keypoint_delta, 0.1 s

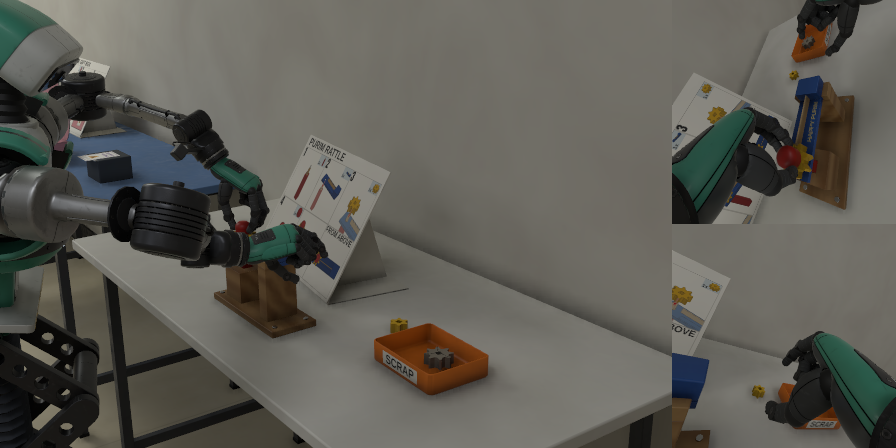R -65 569 1532, 57 73 37, 76 -64 9, 35, tips 15 12 124, 15 81 125, 6 44 74, -10 40 66, -21 39 59. L -204 554 1732, 0 100 1, -96 -1 30, 24, tips 14 -27 124, 24 -66 125, 5 -66 125, -10 -41 57, -21 -41 52. Base. Camera 1484, -1 31 95, 100 2 0

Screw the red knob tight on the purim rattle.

R500500500496503499503497500t500500500m500500500r500500500l501500499 L500500501520501504481501492t501484495i499510498m501508497r500500499l500500500 B500500500
